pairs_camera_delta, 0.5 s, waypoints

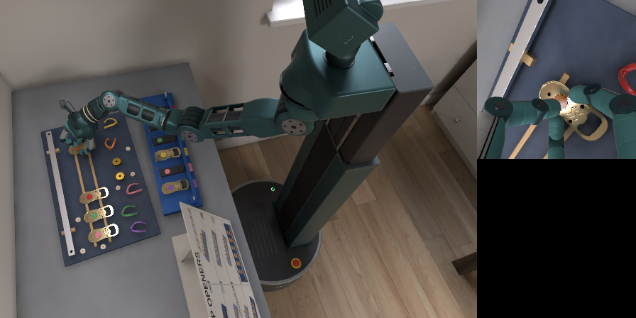R -550 -45 1235, -46 57 68, 80 -6 60, 20, tips 0 -4 143, 22 13 152, -22 13 152. Base. Camera 1135, 9 -49 -87

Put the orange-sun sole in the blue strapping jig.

position x=+0 y=-2 z=-3 grip=-3 thumb thumb_x=+0 thumb_y=-19 thumb_z=+10 index index_x=-3 index_y=-2 index_z=+0 middle middle_x=+4 middle_y=-2 middle_z=+0 | base forward=+0 left=+0 turn_left=+0.0
